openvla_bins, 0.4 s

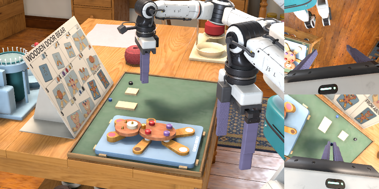R 8 -57 1679, -2 89 45, -21 -45 87, 12. L 203 116 1054, -1 89 45, 21 44 -87, 128. Camera 1601, 1 -89 -45

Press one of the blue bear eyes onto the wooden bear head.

110 156 60 128 112 120 0 128 128 128 128 128 128 255
